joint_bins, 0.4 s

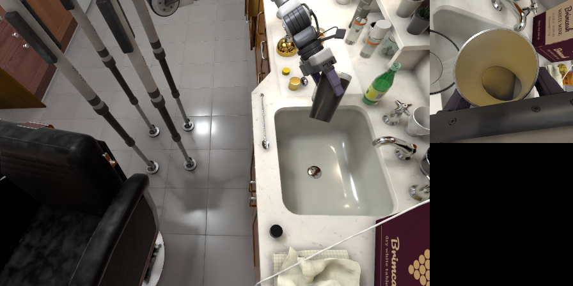R joints -20 86 84 108 122 50 -109, 727 -425 995, 40 -70 -59, 1 -64 77, 76. Torso joints 629. Camera 390 -857 1565, -4 48 -88, 99 -10 -9

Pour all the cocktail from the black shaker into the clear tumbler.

117 108 122 129 122 106 128 155 128
